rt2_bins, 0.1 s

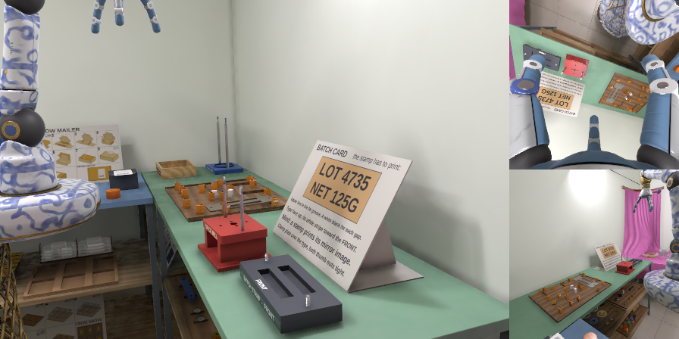R 362 -159 576, 0 0 -100, 0 100 0, 142, tips 0 -82 147, 71 41 147, -71 41 147. Base. Camera 477 -1246 422, 16 97 -18, 98 -17 -3

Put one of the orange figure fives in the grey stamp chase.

0 128 128 128 128 128 128 0 128 128 128 128 128 128 128 128 128 140 128 131
